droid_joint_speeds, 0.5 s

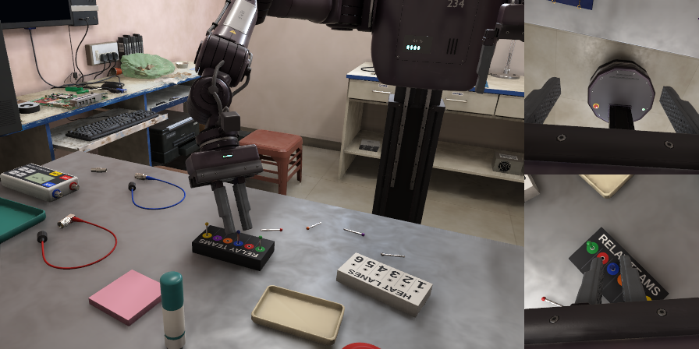R joints 97 39 -124 58 -31 30 82, 717 -280 53, 40 40 -83, 70 -71 0, 18. L joints 139 18 -128 90 -72 46 154, 513 116 266, 0 0 -100, 0 -100 0, 110. Torso joints 682. Camera 1259 -81 391, -88 -26 -40, -30 95 3

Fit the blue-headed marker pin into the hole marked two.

[-0.02, 0.00, 0.00, 0.01, 0.01, -0.02, -0.01, 1.00, 0.00, 0.00, 0.00, 0.00, 0.00, 0.00, 0.00, 0.00, 0.000]
